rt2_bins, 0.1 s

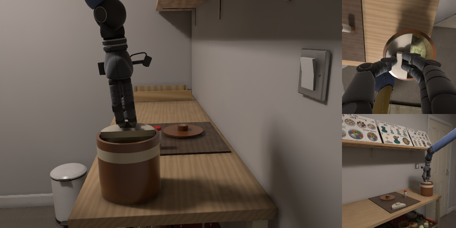R 437 -827 196, 10 -3 -99, -65 -76 -4, 9, tips 0 -16 175, 15 16 177, -15 16 177. Base. Camera -43 -1453 400, 70 67 -24, 69 -72 -2

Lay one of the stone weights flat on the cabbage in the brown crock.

0 128 128 122 128 128 128 255 128 128 128 128 128 128 128 128 128 128 128 128
